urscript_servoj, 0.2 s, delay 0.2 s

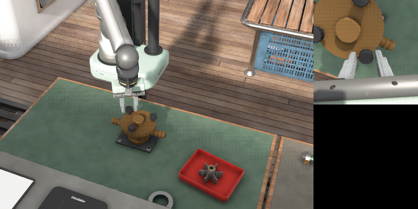R joints -3 24 37 107 -18 55 -162, 441 259 114, 0 -1 -100, 52 -86 1, 35. Torso joints 343. Camera 1408 740 1081, -70 -27 -66, -37 93 1
servoj([-0.0560, 0.4272, 0.6492, 1.8647, -0.3192, 0.9551, -2.8339])
rq_move(174)
set_torso([0.343])

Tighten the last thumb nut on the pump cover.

servoj([-0.0226, 0.4388, 0.6890, 1.8625, -0.3327, 0.9618, -2.9898])
